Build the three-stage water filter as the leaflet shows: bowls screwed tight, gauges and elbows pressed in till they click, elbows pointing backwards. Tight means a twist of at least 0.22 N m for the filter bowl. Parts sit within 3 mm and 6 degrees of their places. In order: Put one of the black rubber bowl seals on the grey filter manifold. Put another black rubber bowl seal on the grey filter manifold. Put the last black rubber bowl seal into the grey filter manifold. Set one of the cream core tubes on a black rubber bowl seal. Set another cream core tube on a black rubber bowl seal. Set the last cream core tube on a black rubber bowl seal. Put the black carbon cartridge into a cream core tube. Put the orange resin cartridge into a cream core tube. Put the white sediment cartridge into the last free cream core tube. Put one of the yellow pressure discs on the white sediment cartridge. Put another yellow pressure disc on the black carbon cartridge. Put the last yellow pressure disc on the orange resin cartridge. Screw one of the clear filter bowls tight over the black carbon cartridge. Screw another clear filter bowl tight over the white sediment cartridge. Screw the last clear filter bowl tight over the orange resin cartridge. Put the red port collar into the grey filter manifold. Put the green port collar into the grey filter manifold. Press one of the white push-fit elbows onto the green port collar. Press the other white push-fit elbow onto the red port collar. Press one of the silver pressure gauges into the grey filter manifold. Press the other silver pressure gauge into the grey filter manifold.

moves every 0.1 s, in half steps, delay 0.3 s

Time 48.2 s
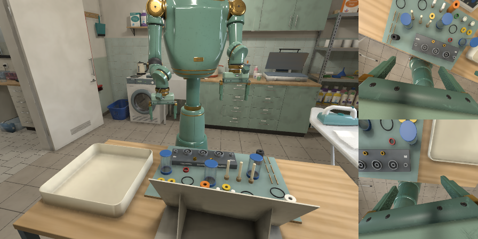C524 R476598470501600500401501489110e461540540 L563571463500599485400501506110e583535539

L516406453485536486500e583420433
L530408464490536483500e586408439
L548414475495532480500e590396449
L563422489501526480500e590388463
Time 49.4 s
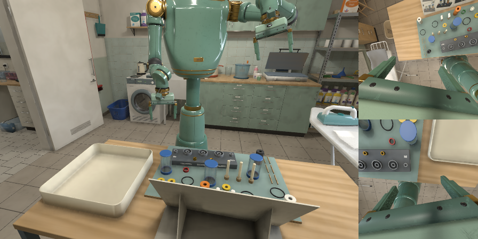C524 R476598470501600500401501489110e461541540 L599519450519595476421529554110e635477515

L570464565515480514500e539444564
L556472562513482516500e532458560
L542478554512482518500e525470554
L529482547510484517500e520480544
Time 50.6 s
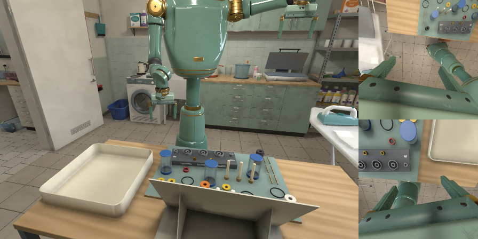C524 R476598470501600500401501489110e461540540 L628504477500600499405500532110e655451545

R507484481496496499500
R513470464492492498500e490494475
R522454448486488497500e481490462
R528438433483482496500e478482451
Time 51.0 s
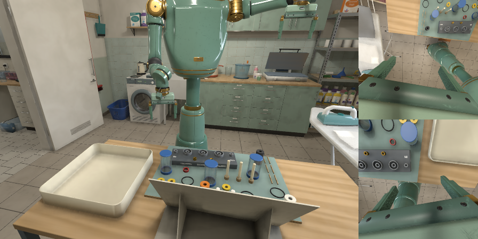C524 R477597469501600499401501488110e461540540 L628504477500600500405500532110e655451545

R534422422481478495500e475474438
R537408419480474497500e469466428
R537396421478470498500e464456423
R535390427480468499500e460446422
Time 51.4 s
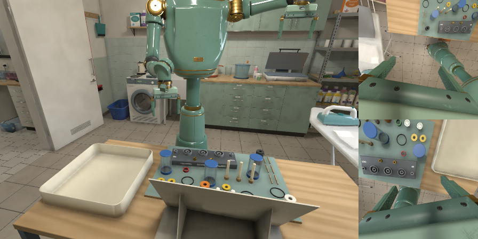C524 R482586457504599489403501477110e458538532 L628504477500600500405500532110e655451545

R529386435481468501500e455434418
R520384445482468506500e450420421
R509386459485468509500e447408426
R493392469491470512500e443400434
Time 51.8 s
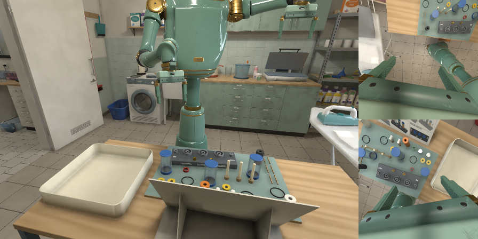C524 R491564440509596475411497456110e451528516 L629504477500600500405500532110e655451545

R474402481496476515500e442394444
R455410490499482518500e439386457
R438418499504486517500e436384475
R424424507506492516500e437386490
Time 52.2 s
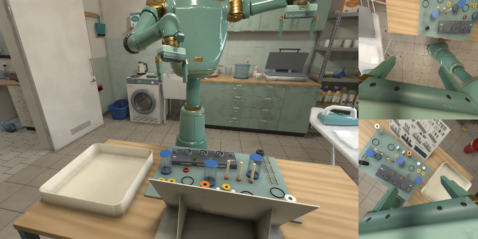C524 R491541432507594468424484437110e439509500 L628504477500600500405500532110e655451545

R413430517511500515500e437386502
R406438528514506512500e440396516
R405442533515512508500e444408527
R407448540517516504500e446418534
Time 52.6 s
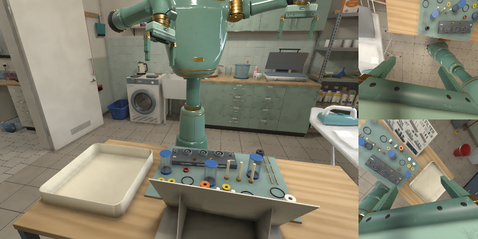C524 R480526432499595470432477430110e426485494 L629504477500600500405500532110e655451545

R414456544518516501500e452428541 Le500500500
R422462548517518496500e456442544
R434468549516518494500e459454547
R444474548515516491500e466462543
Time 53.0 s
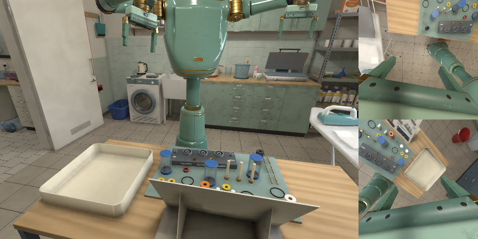C524 R460514439490598480428479433110e413465499 L628504477500600500405500532110e655451545

R456480542513516491500e471472540
R468484537511514490500e477482533
R476488531508510492500e483486527
R484492523508506494500e489490518
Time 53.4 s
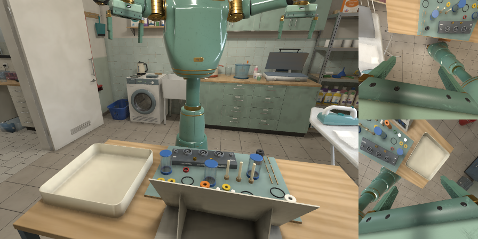C524 R444506450494600493419491442110e404454509 L628504477500600500405500532110e655451545

R490496514505504495500e493496511
hold
hold
R500500502
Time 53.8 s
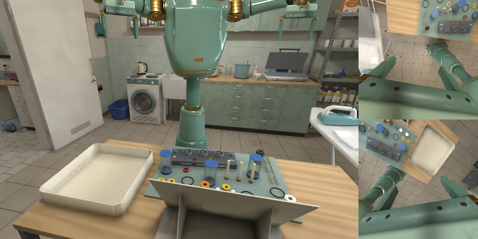C524 R440504456500600499415499447110e400451516 L628504477500600500405500532110e655451545

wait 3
B500500499
B503502492
B509505481
B514507470
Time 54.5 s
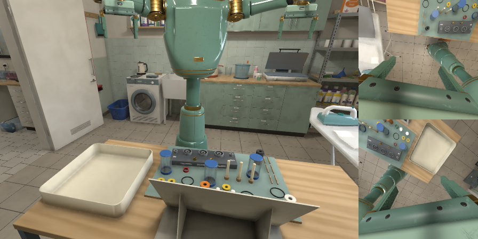C524 R440504457500600500415500448110e399451516 L628504477500600500405500532110e655451545

B519509459
B522511452
B524512447
B525512446
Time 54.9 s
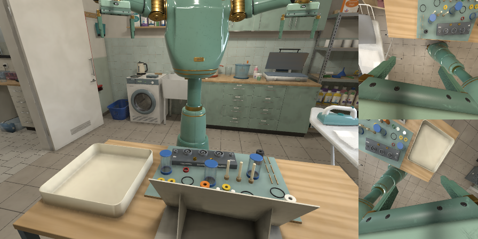C524 R435504459500600500411500454110e399451520 L624504467500600499408500538110e656451534

B524512449
B521511454
B517509462
B512506474
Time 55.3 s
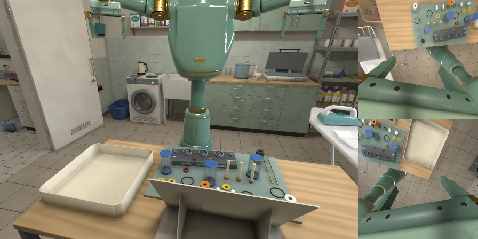C524 R424504463500600500405500468110e398451530 L613504441500600500415500552110e655451505

L500498506500500500500 B506503486
hold
hold
hold
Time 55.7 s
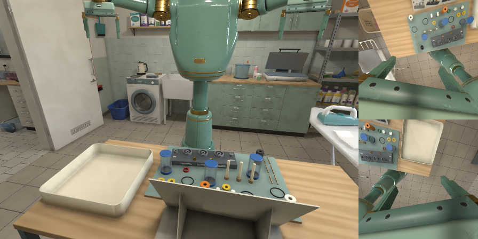C524 R418504467500600500402500478110e399451537 L603504426500600500420500561110e651451483

hold
hold
hold
hold
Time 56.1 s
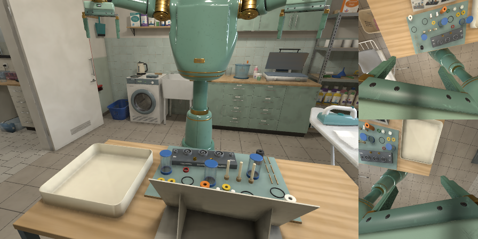C524 R417504469500600500402500478110e399451538 L603504427500600500421500561110e650451482

hold
hold
R500504500 L500504500
R500510500e500514500 L500510500e500514500
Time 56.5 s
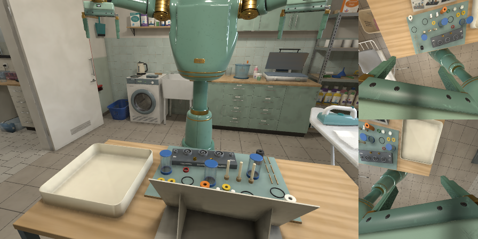C524 R417504468500600500402500478110e399451538 L603504427500600500421500561110e650451482

R500516500e500526500 L500516500e502526498
R500522502e498532498 L500522500e502532500
R500526500e500532498 L500526500e500532500
R500534502e500540498 L500534502e500540500
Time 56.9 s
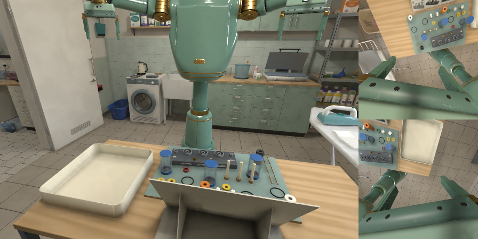C524 R417506468500600500402500478110e399452538 L603506427500600500421500561110e650452482

R502540500e500546500 L500540502e500546500
R502546500e500550500 L500546500e502550500
R500552500e498552500 L500552500e502552500
R500552502e498550500 L500550500e502550500
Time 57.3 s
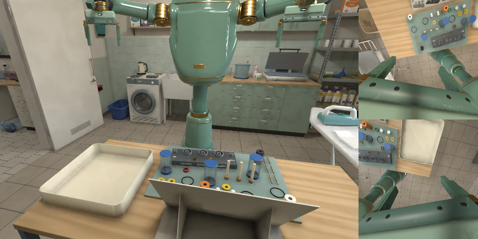C524 R417513468500600500402500478110e398460537 L603513427500600500421500561110e650460481

R500542502e500544500 L500542502e500544500
R500540502e500546500 L500542502e500544500
R500542500e500548500 L500544500e500548500
R500546500e500548498 L500544500e500548500
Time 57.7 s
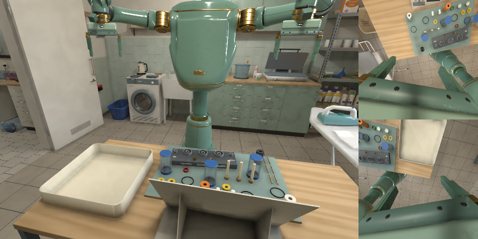C524 R418524468500600500402500478110e398471537 L603524427500600500421500561110e651471481

R500544500e500546500 L500542500e500548500
R500544500e500548500 L500544500e502548500
R500546502e498550500 L502546502e502550500
R500540502e500542500 L502538502e502542500
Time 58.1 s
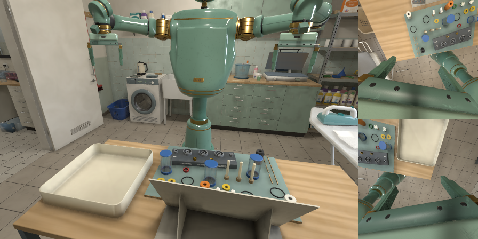C524 R417533468500600500402500478110e398481537 L603533427500600500421500561110e651481481

R500538502e500540500 L500538500e500540500
R502542500e500546498 L500544500e500546498
R500544500e500550498 L500544500e500548498
R500544500e498548498 L500544500e500548500
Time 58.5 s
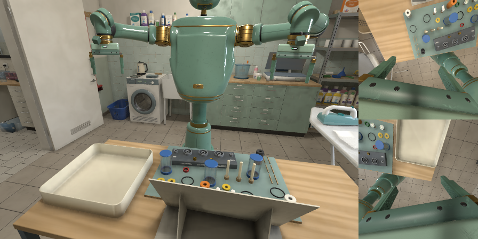C524 R417543468500600500402500478110e398491537 L603543427500600500421500561110e651491481

R500544502e498548500 L500544502e502548500
R500542502e498546498 L500542502e500548498
R500540500e498544498 L500540502e500544498
R500540500e500542498 L500540502e500542498
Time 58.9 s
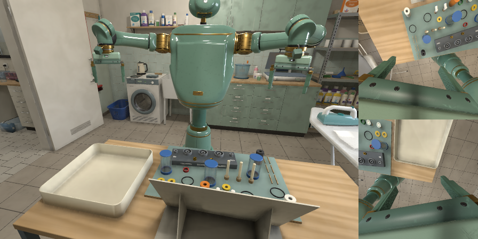C524 R418551468500600500402500478110e398502537 L603551426500600500421500561110e651501481

R500542500e498544498 L500542500e500544498
R500542500e498544498 L500542500e500544498
R500544502e498546498 L500544500e502546498
R500538502e498540498 L500536500e500540498
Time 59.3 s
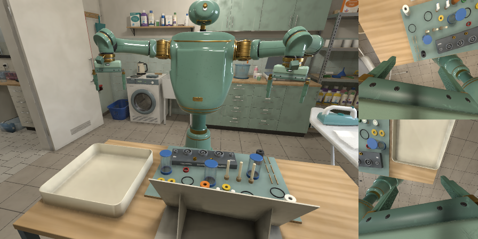C524 R418560468500600500402500478110e397511537 L603561427500600500421500561110e651511480

R500538500e498540498 L500538500e502540498
R500534500e498538498 L500536502e500540498
R500538502e498540498 L500538502e502540498
R500534502e498538498 L500534500e502538498
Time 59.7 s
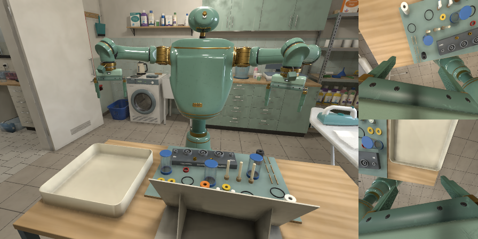C524 R417570468500600500402500478110e397521537 L603571426500600500421500561110e651521480

R500532500e498536498 L500532500e502536498
R502530500e498534496 L500530502e502534498
R502530500e498534498 L502530500e502532498
R500530502e498532498 L502528500e502532498
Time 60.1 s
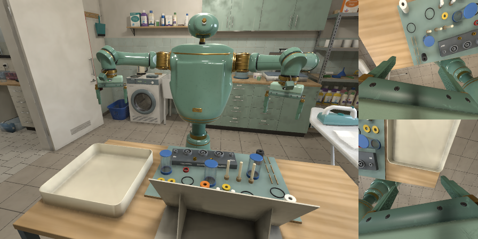C524 R417578468500600500402500478110e396529536 L603578426500600500421500561110e652529480

R500532502e498534498 L500532502e502534498
R500534500e498536498 L500534502e502536498
R500532500e498536496 L500532500e502536496
R500534500e498540498 L500534500e502540496
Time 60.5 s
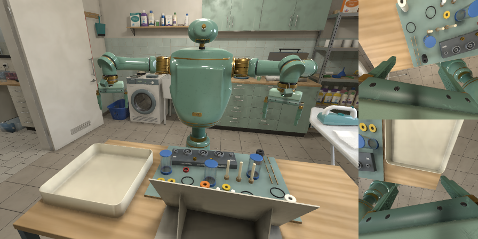C524 R418584468500600500402500478110e396537536 L603584426500600500421500561110e652537479

R500540502e496546498 L500542502e502546496
R500542502e496548498 L500542500e502548496
R500540500e496548496 L500538500e502548496
R500536500e496548496 L500534502e502548496
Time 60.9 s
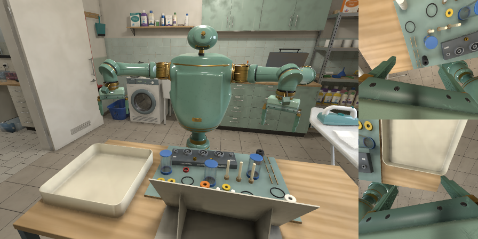C524 R418593468500600500402500478110e395545536 L603593427500600500421500561110e653545479

R500528502e498540496 L500528502e502540496
R500522502e498530498 L500522502e502530496
R500516502e498520498 L500516502e498520496
Re500514498 L500510502e500512498
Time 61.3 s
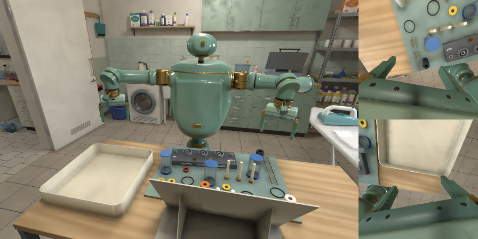C524 R417601468500600500402500478110e395555535 L603601427500600500421500561110e653555478

hold
hold
hold
hold
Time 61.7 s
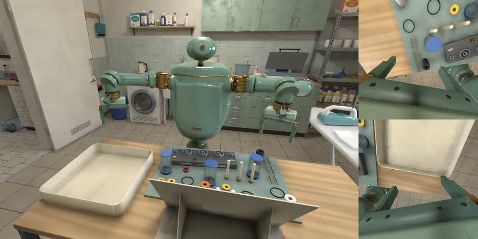C524 R417604468500600500402500478110e394560535 L603604427500600500421500561110e653560477

E504497
E522486
E548469
E566458
E563459
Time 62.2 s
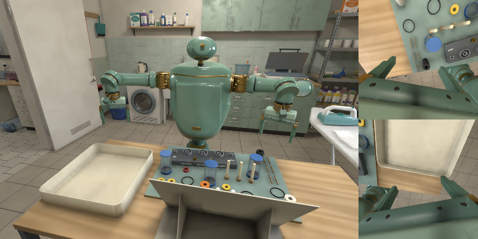C524 R417604468500600500402500478110e394561535 L603604427500600500421500561110e653560478

E541473
hold
hold
hold
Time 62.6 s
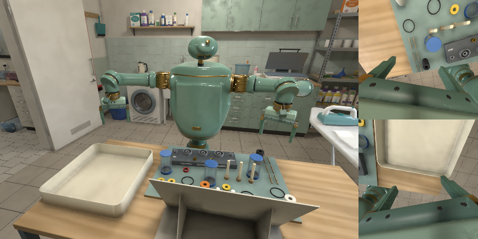C524 R417604468500600500402500478110e394561535 L603604427500600500421500561110e653560478

hold
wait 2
L501504486500500500460
L501516469
L498542454
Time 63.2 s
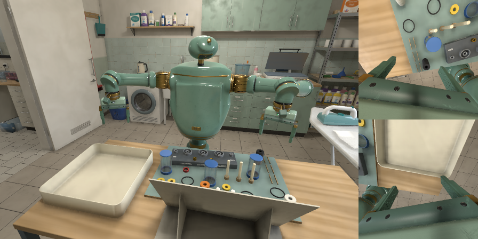C524 R417604468500600500402500478110e394561535 L603604427500600500421500561110e653560478

L499566442
L498578436498498500500
L498580436
L498580438
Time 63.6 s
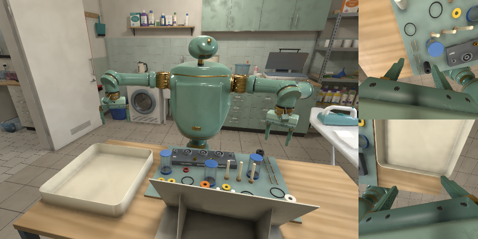C524 R417604468500600500402500478110e394561535 L603609421500600501421500561070e651562474

L499582440498500502500
R502500502500500498500 L498586452
L500590465498498500500
L501578480
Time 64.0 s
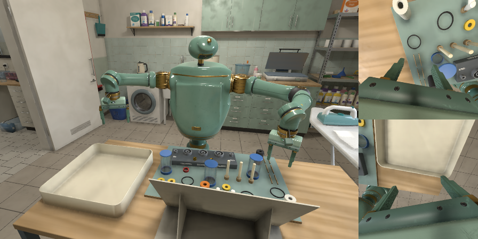C524 R417604468500600500402499478110e394561535 L603626407500600501420500560070e644569466

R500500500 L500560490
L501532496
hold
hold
